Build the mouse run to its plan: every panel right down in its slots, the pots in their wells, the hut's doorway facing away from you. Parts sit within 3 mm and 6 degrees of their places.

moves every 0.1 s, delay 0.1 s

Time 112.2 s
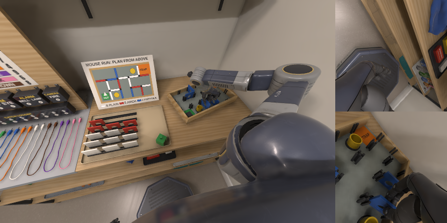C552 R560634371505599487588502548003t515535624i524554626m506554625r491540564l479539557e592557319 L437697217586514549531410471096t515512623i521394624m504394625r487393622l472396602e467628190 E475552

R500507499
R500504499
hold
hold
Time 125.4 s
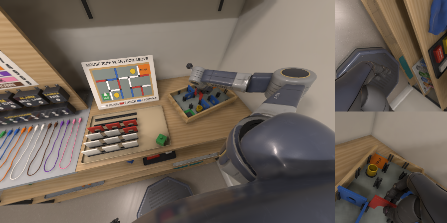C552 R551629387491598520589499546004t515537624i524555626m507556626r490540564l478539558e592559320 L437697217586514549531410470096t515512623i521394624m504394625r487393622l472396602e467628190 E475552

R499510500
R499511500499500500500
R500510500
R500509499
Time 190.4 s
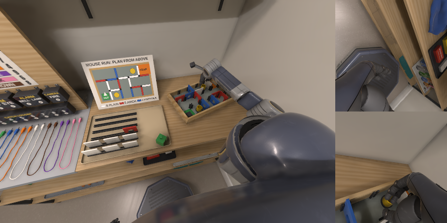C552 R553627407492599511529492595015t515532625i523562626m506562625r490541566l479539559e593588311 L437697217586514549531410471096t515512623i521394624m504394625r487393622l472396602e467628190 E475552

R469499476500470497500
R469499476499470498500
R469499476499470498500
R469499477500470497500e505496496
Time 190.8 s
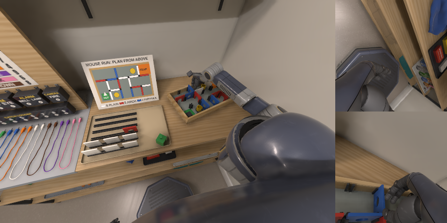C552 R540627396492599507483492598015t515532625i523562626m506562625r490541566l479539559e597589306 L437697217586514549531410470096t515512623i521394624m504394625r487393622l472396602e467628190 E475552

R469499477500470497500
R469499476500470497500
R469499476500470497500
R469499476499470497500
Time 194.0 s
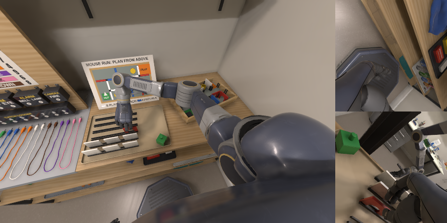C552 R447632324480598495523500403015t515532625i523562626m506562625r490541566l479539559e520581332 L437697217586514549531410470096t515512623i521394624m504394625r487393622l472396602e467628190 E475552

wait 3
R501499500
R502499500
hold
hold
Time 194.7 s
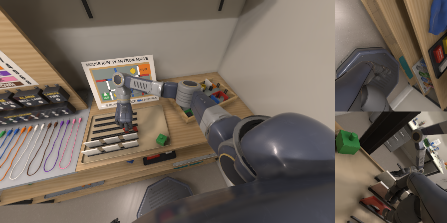C552 R447632324480598495523500403015t515532625i523562626m506562625r490541566l479539559e520581332 L437697217586514549531410470096t515512623i521394624m504394625r487393622l472396602e467628190 E475552

hold
R500509499t500506500i500495500m500495500
R500518499
R501517500t500506500i500494500m500495500
R501512500t500506500i500494500m500495500
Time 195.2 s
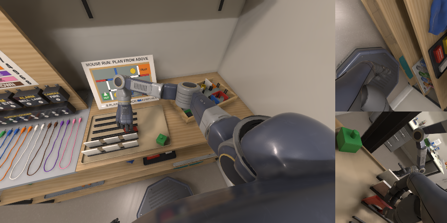C552 R447637324480598495523499403006t515537625i523558626m506558625r490541566l479539559e519583331 L437697217586514549531410470096t515512623i521394624m504394625r487393622l472396602e467628190 E475552

Rt500506500i500494500m500495500
R501501499t500503499i500498499m500499499
Rt501504498r500500499l500500499
R501499500r500500498
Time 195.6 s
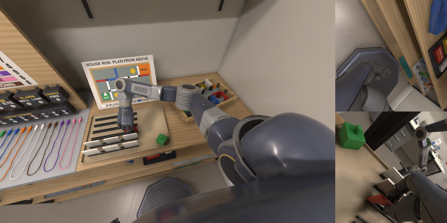C552 R447639324480598495523500403003t515537626i524555626m507556626r490541566l479539559e519584331 L437697217586514549531410470096t515512623i521394624m504394625r487393622l472396602e467628190 E475552

R501492500e500492503
R501482499l500500499
R501467499
R502457500
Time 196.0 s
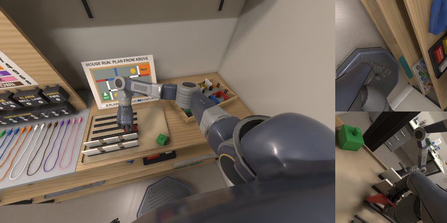C552 R447634324480598495523500403003t515538625i524556626m507557625r490540564l479539558e520580332 L437697217586514549531410470096t515512623i521394624m504394625r487393622l472396602e467628190 E475552

R507460503500503500500
R513471507500507500500
R525485515500514500500e533495509
R536495522500520500500
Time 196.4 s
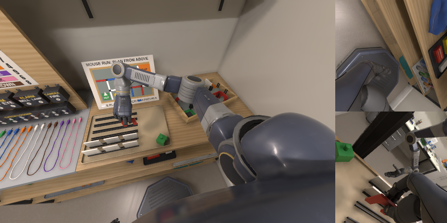C552 R451619327479598497515500401003t515538625i524556626m507557625r490540564l479539558e529575335 L437697217586514549531410470096t515512623i521394624m504394625r487393622l472396602e468628190 E475552

R544499526500523500500
R546499527500525500500
R546499528500526500500e556508493
R545500528500526500500e554505489
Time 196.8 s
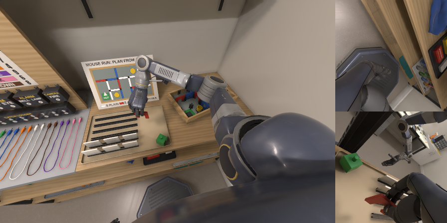C552 R469618339480598505479500402003t515538625i524556626m507557625r490540564l479539558e553580335 L437697217586514549531410470096t515512623i521394624m504394625r487393622l472396602e467627190 E475552

R545500527499526500500e550504486
R546500528500526500500
R546499528500526500500
R545499528500526500500e537504480
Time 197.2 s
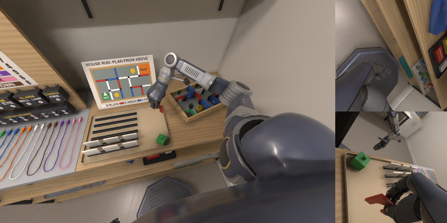C552 R489618353483598512442500418003t515538625i524556626m507557625r490540564l479539558e574582328 L437697217586514549531410470096t515512623i521394624m504394625r487393622l472396602e467628190 E475552

R545499528500526499500e533501480
R545499528500526499500e529501480
R544499528501526500500e526501480
R545500529501526500500e523500481
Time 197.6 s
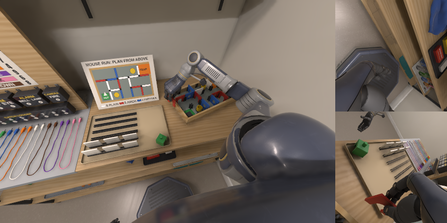C552 R509618366489598517415500447003t515538625i524556626m507557625r490540564l479539558e587583319 L437697217586514549531410470096t515512623i521394624m504394625r487393622l472396602e467628190 E475552

R545499529500526500500e519501482
R545499528500526500500e516499485
R544499528501526499500e515497486
R544499528501526499500e512497488
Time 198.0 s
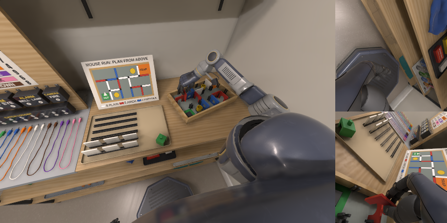C552 R529618380497598520401500485003t515538625i524556626m507557625r490540564l479539558e595582312 L437697217586514549531410470096t515512623i521394624m504394625r487393622l472396602e467628190 E475552

R544499528500526500500e509498490
R545499529500526500500e508495492
R545499529501526499500e506495495
R544499529501526499500e504494497
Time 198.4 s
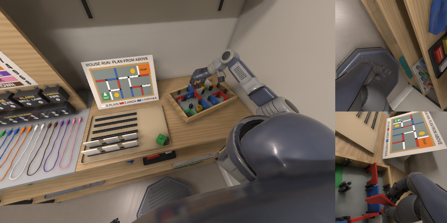C552 R549619393505598519403500525003t515538625i524556626m507557625r490540564l479539558e598581309 L437697217586514549531410470096t515512623i521394624m504394625r487393622l472396602e467628190 E475552

R544498529501526500500e503492499
R544498529501526500500
R544499529500526499500
R543499529500526499500
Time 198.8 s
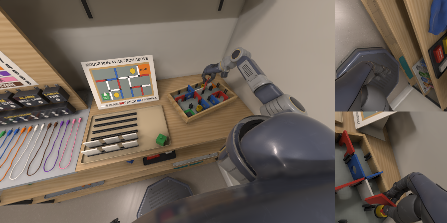C552 R569619407512598516420500560003t515538625i524556626m507557625r490540564l479539558e598577311 L437697217586514549531410470096t515512623i521394624m504394625r487393622l472396602e467628190 E475552

R541499527501525499500e493490512
R537499525501522499500e491488513
R527500518501516499500e491492511
R515500511501510499500e493496508
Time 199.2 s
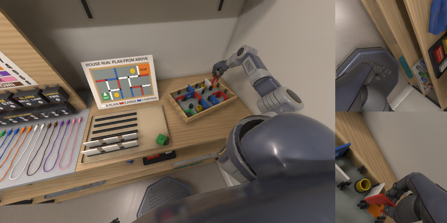C552 R586619419517598511446500584003t515538625i524556626m507557625r490540564l479539558e594573316 L437697217586514549531410471096t515512623i521394624m504394625r487393622l472396602e467627190 E475552

R506499504e497498504
hold
hold
hold
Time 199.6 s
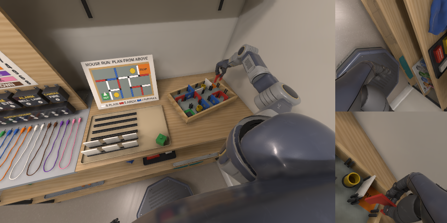C552 R589619421518598510451500587003t515538625i524556626m507557625r490540564l479539558e593572317 L437696217586514549531410470096t515512623i521394624m504394625r487393622l472396602e467628190 E475552

R499499499500501500500
hold
R499499499501500500500
R500500498503501500500
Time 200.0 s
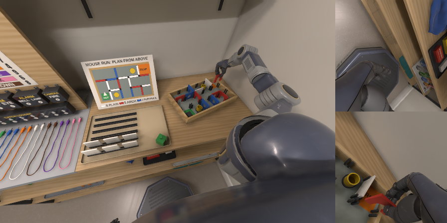C552 R589619421518598510452500588003t515538625i524556626m507557625r490540564l479539558e593573317 L437696217586514549531410471096t515512623i521394624m504394625r487393622l472396602e467627190 E475552

R500501498503502500500
R500503498
R499504499500500501500
R500506500
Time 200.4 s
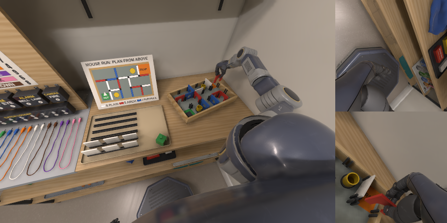C552 R589621421518598512454498589003t515538625i524556626m507557625r490540564l479539558e594574316 L437696217586514549531410471096t515512623i521394624m504394625r487393622l472396602e467628190 E475552

R500507500499500503500
R500508499498500505500
R500506499498500504500
hold
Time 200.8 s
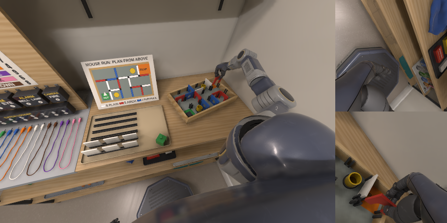C552 R589624421513599510454497589003t515538625i524556626m507557625r490540564l479539558e592576317 L437696217586514549531410471096t515512623i521394624m504394625r487393622l472396602e467628190 E475552

hold
hold
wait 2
R499498498
hold
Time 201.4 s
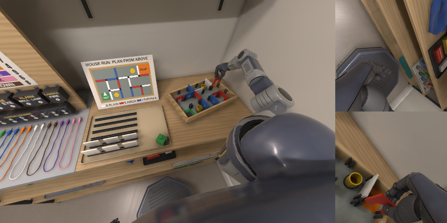C552 R589624421513599509454497589003t515538625i524556626m507557625r490540564l479539558e592576317 L437696217586514549531410471096t515512623i521394624m504394625r487393622l472396602e467627190 E475552

hold
R500499498
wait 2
R499501499500500501500
R499502499499500502500
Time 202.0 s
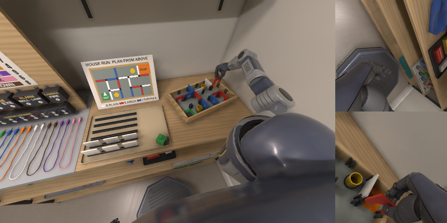C552 R589624421512599509454497589003t515538625i524556626m507557625r490540564l479539558e592576317 L437696217586514549531410471096t515512623i521394624m504394625r487393622l472396602e467627190 E475552

R500503499
R501502499500500501500
R501502499
R501500499501500499500
